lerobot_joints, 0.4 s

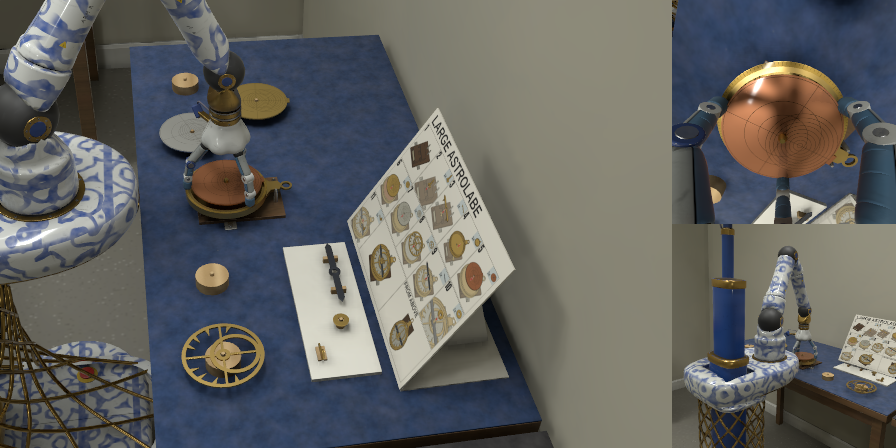R joints -28 29 -13 128 15 24 2, 400 97 58, 0 0 -100, 100 1 0, 133, tips 0 -75 147, 64 36 147, -65 36 147. Torso joints 531. Base. Camera 265 -1357 1266, 18 72 -67, 98 -19 6
{"j1.pos": -27.6, "j2.pos": 28.6, "j3.pos": -13.2, "j4.pos": 128.4, "j5.pos": 15.0, "j6.pos": 24.2, "j7.pos": 1.7, "grip.pos": 93, "thumb_x.pos": 0.0, "thumb_y.pos": -75.4, "thumb_z.pos": 147.2, "index_x.pos": 63.8, "index_y.pos": 35.6, "index_z.pos": 146.9, "middle_x.pos": -65.4, "middle_y.pos": 35.9, "middle_z.pos": 146.7, "t1.pos": 531.0, "forward.pos": 0.0, "left.pos": 0.0, "turn_left.pos": 0.0}

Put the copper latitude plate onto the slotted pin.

{"j1.pos": -27.6, "j2.pos": 28.7, "j3.pos": -13.1, "j4.pos": 128.4, "j5.pos": 15.0, "j6.pos": 24.1, "j7.pos": 1.7, "grip.pos": 84, "thumb_x.pos": 0.0, "thumb_y.pos": -76.3, "thumb_z.pos": 147.2, "index_x.pos": 65.0, "index_y.pos": 35.6, "index_z.pos": 146.9, "middle_x.pos": -66.5, "middle_y.pos": 35.8, "middle_z.pos": 146.7, "t1.pos": 531.1, "forward.pos": 0.0, "left.pos": 0.0, "turn_left.pos": 0.0}
